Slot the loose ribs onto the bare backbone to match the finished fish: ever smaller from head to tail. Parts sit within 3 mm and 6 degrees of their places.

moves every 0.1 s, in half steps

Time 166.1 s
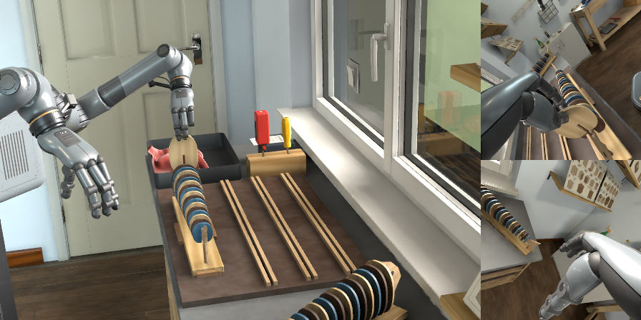C521 R424636561499600500580500440096t517487622i529606623m506607625r482607621e325622552 L446675772504599488485513598000t517460623i524444625m506445624r486457556e365660783

hold
hold
L498504502
L498510504
L498520502
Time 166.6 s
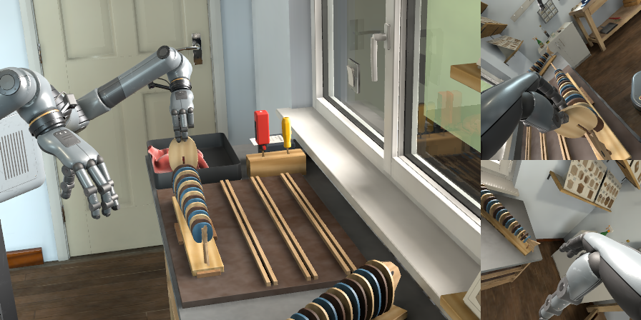C521 R424635561499600500580500440096t517487622i529606623m506607625r482607621e325622552 L446676772503599488485512598000t517460623i524444625m506445624r486457556e364661783

L500532500
L500544500
L500552500
L500550498
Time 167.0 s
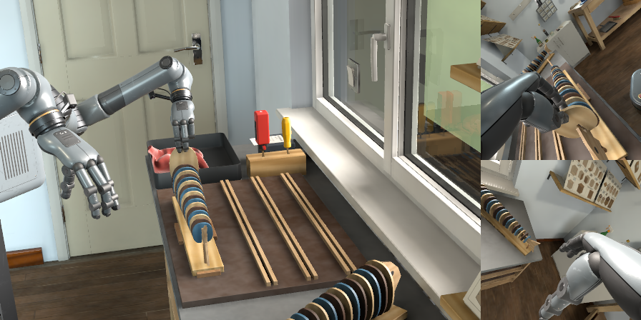C521 R424636561499600500580500440096t517487622i529606623m506607625r482607621e325622552 L446686772503599488485513598000t517460623i524444625m506445624r486457556e363664781

L500542498
L500530500
L500518500
hold
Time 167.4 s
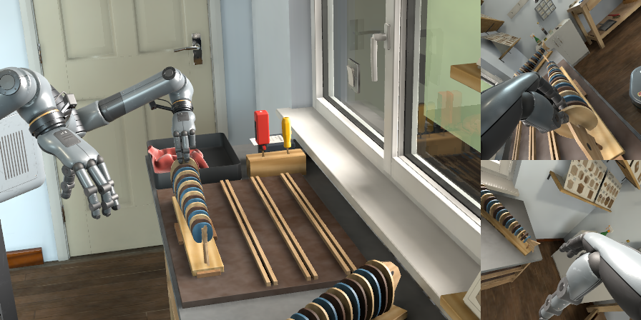C521 R424635561499600500580500440096t517487622i529606623m506607625r482607621e325622552 L446693772503599488485512598000t517460623i524444624m506445624r486457556e362667780

L500502500
L500500500
hold
Lt505472486i499516493m500514492
L500502500t502490497i500506498m500505498
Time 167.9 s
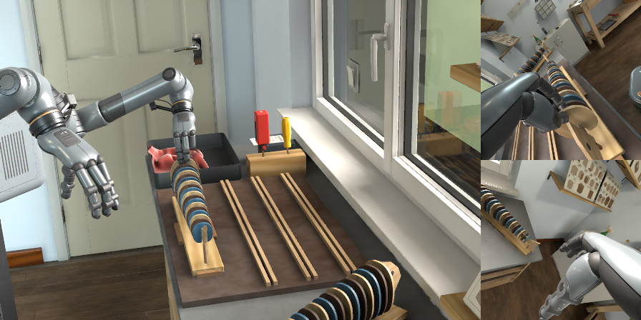C521 R424636561499600500580500440096t517487622i529606623m506607625r482607621e325622552 L446693772503599488485512598000t517460623i524444625m506445624r486457556e362667780

Lt500501500i500499500m500499500
L500502500t500501500i500499500m500499500
Lt500502500i500499500m500498500
L500502502t500502500i500499500
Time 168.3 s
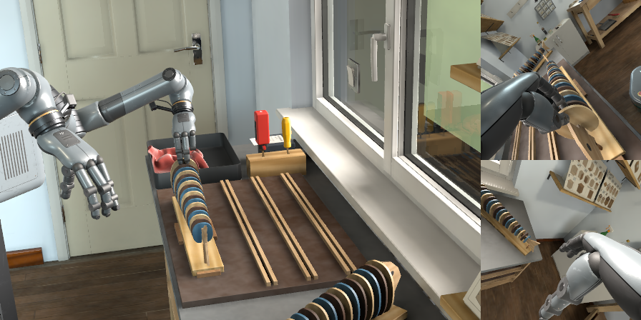C521 R424636561499600500580500440096t517487622i529606623m506607625r482607621e325622552 L446693772503599488485512598004t517462623i525441625m506442625r486457556e362667780

L498500504t500505500i500497499m500497499
L498494506t499506500i500496499m500497499
L498490506t499507500m500497499
Li500499500m500499500
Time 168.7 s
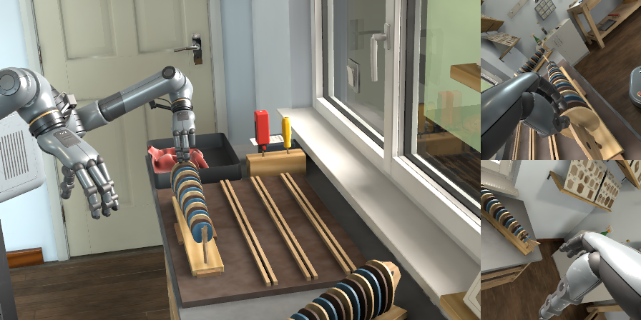C521 R424636561499600500580500440096t517487622i529606623m506607625r482607621e325622552 L446692773503599488485512598012t516467623i525437624m506439624r486457556e362667780

Li500501500r500502504
Lt500500501r500501505
Lr500503507
L500496500t501504501i500496501m500495501r500502507
